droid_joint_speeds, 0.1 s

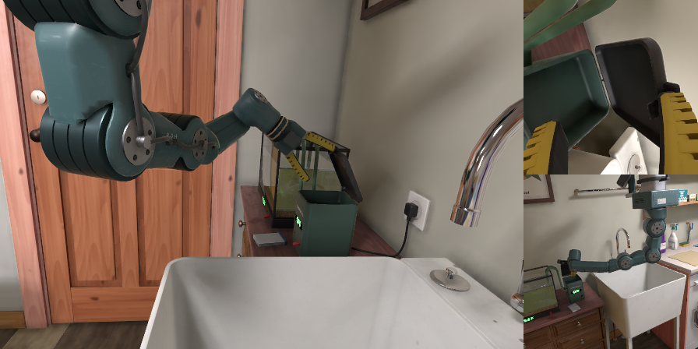R joints -67 7 61 31 -50 -77 -20, 401 412 252, 81 0 -59, 59 0 81, 79. Torso joints 561. Base. Camera 143 -360 426, 13 96 -26, 99 -12 7

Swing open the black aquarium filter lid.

[0.35, 0.72, -0.25, -0.39, 0.33, 0.06, -0.34, 0.14, -0.001, 0.000, 0.000, 0.00]
